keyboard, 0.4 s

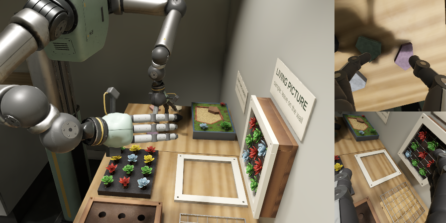R -41 366 559, 68 37 64, 73 -42 -54, 126, tips 0 -75 145, 23 74 147, 0 74 147, -23 74 147. L -19 640 1060, 10 99 -7, -47 -1 -88, 62, tips 0 41 145, 23 -102 129, 0 -39 147, -23 -102 129. Base. Camera 721, 1 49 87, 100 -1 0

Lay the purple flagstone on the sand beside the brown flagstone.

L> a34 f19 s21 i5 e23 j3
